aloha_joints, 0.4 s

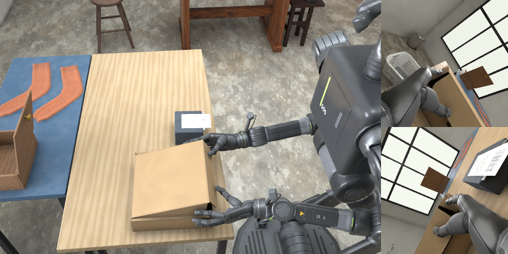R joints -22 2 -8 108 -43 7 144, 407 -112 111, 64 76 14, 77 -62 -16, 88, tips 21 21 127, 21 109 123, 5 138 115, -16 136 106, -36 119 90. L joints -23 0 -17 112 -56 -10 147, 402 70 105, 71 -71 -2, -69 -70 17, 96, tips 3 -9 125, 24 -121 117, 4 -139 114, -16 -136 106, -33 -117 93. Torso joints 361. Base. Camera 509 689 1088, -4 -69 -73, -100 7 0
[-0.395, 0.001, -0.298, 1.949, -0.984, -0.171, 2.573, 1.00, 0.003, -0.009, 0.125, 0.024, -0.121, 0.117, 0.004, -0.139, 0.114, -0.016, -0.136, 0.106, -0.033, -0.117, 0.093, -0.381, 0.043, -0.139, 1.877, -0.746, 0.128, 2.511, 0.91, 0.021, 0.021, 0.127, 0.021, 0.109, 0.123, 0.005, 0.138, 0.115, -0.016, 0.136, 0.106, -0.036, 0.119, 0.090, 0.361, 0.000, 0.000, 0.000]

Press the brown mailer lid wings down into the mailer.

[-0.394, -0.001, -0.299, 1.949, -0.984, -0.169, 2.574, 1.00, 0.004, -0.008, 0.125, 0.024, -0.124, 0.115, 0.004, -0.139, 0.113, -0.016, -0.136, 0.106, -0.036, -0.123, 0.087, -0.380, 0.044, -0.141, 1.877, -0.746, 0.128, 2.512, 0.86, 0.017, 0.024, 0.127, 0.020, 0.104, 0.125, 0.005, 0.138, 0.115, -0.016, 0.137, 0.106, -0.036, 0.119, 0.091, 0.361, 0.000, 0.000, 0.000]
